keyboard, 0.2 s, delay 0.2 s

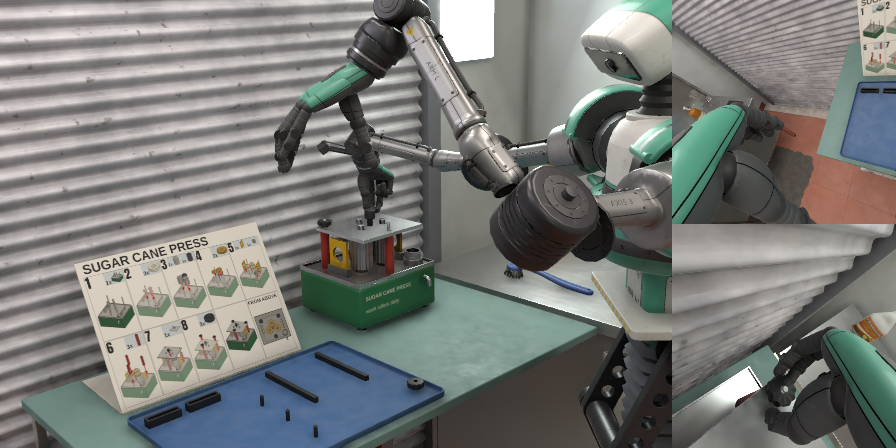R 68 511 1998, 0 100 0, 38 0 93, 33, tips 13 22 124, 23 70 125, 6 70 125, -9 40 59, -21 40 54. L -18 213 1112, 0 100 0, 100 0 -7, 96, tips 15 12 123, 21 -106 124, 4 -106 125, -13 -107 122, -28 -104 102. Base. Camera 739, -1 26 96, 100 4 0

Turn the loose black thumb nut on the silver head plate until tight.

R> d1 f1 w1 q18 x1
